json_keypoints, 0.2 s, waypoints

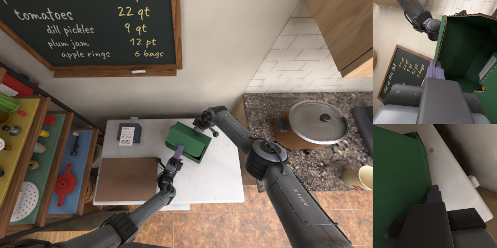R 539 -14 930, 9 24 -97, 94 -34 1, 0. L 394 55 1034, 84 -31 45, 42 -15 -89, 2. Base. Camera 216 7 1828, 36 4 -93, 12 -99 0
{"right": {"points": [527.9, -42.5, 1046.3, 529.8, -10.1, 930.3, 548.6, -17.0, 930.4]}, "left": {"points": [293.4, 92.1, 980.5, 398.7, 53.3, 1024.4, 389.4, 56.7, 1044.2]}, "base": [0.0, 0.0, 0.000]}

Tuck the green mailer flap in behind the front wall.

{"right": {"points": [526.5, -41.9, 1046.0, 528.1, -9.3, 930.0, 546.9, -16.2, 930.1]}, "left": {"points": [294.2, 89.8, 972.8, 404.9, 50.1, 1005.1, 387.4, 56.3, 1044.0]}, "base": [-0.1, 0.0, 0.000]}
